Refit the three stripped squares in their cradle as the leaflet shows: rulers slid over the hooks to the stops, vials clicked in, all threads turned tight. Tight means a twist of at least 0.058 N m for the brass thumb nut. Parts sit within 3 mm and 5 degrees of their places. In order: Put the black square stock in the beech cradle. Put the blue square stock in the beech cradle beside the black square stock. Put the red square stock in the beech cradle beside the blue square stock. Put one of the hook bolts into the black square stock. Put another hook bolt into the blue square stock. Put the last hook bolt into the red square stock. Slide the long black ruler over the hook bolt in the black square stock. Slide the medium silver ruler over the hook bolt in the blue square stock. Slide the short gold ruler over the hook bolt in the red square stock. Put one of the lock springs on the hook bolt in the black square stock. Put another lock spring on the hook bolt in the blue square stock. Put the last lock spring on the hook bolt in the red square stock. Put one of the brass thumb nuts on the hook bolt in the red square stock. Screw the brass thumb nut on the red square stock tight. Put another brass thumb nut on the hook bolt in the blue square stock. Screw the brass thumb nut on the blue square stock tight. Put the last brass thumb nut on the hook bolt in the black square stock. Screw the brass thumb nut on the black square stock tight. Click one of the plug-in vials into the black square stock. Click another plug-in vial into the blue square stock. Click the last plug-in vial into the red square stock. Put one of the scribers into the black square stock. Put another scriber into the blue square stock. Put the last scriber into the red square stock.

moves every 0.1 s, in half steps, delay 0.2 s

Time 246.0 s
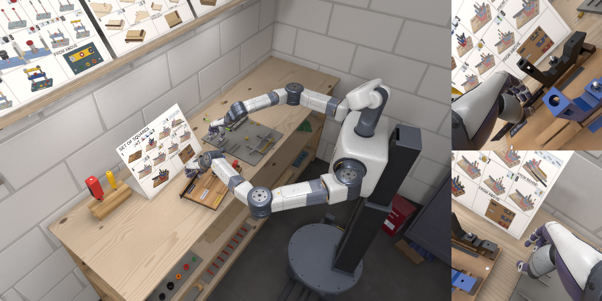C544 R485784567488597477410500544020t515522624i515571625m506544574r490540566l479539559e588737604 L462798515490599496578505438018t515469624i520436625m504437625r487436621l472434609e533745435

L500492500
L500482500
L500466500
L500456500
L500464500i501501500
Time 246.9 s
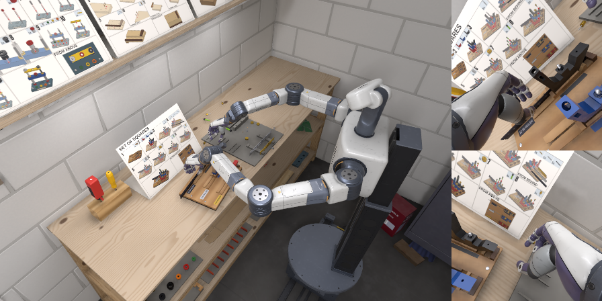C544 R485784567488597477410500544020t515522624i515571625m506544574r490540566l479539559e588737604 L462790515490599495578505438018t515469624i521437625m504437625r487436621l472434609e533742434

hold
R507484518 L500474500
R515472539 L502444502
R527468572 L511412508e496456501
R537478597 L525402517500502500500e495448503
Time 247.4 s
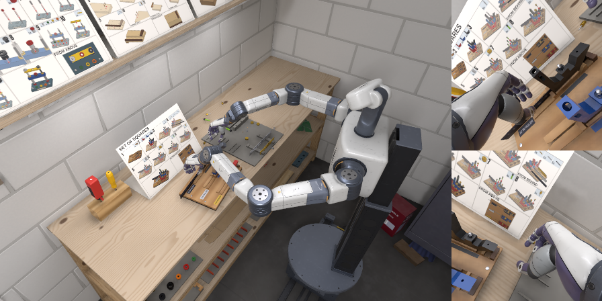C544 R485783569488597477410500544020t515522624i515571625m506544574r490540566l479539559e590736606 L461788515490599496578505438018t515469624i521437625m504437625r487436621l472434609e533740434

R542488610 L548412536500502498500
R542498612 L569438554500504498500
R539512603 L587464567501504496500
R535520592e551506540 L590480570501504496500
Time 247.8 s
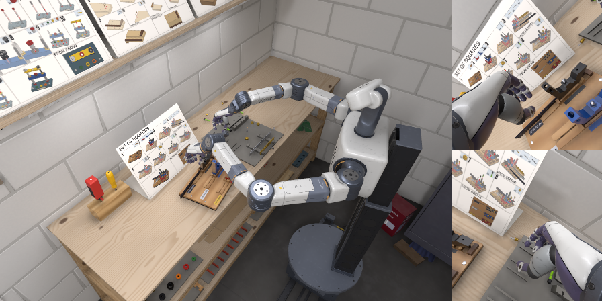C544 R492778587488597477410499544020t515522624i515571625m506544574r490540566l479539559e600735617 L468770520490599496578505437018t515469624i521437625m504437625r487436621l472434609e532732435

R526526568 L594490571501504496500e496490532
R516526542e520512514 L596494571501504496500e498488534
R505518517e511510506 L595496569501504496500e496486540
Re502510500 L595502569501504494500
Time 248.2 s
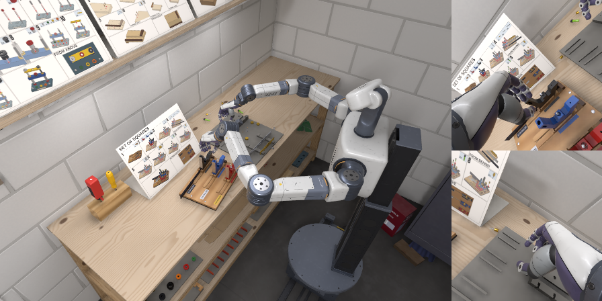C544 R498782604488597477410500544020t515522624i515571625m506544574r490540566l479539559e608737623 L486766533492600497576504435018t515469624i521437625m504437625r487436621l472434609e532730440

L592500571
R500500500 L594500571501504496500
L596502571503504496500
L596502573503504496500
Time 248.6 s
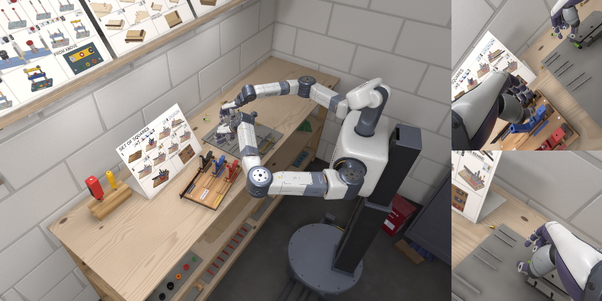C544 R498784605488597477410500544020t515522624i515571625m506544574r490540566l479539559e608738623 L504766547495600498575503434018t515469624i521437625m504437625r487436621l472434609e531729450

L596504573501504496500
L594506571501504496500
L594512571501504496500e515496570
L593520569501504496500
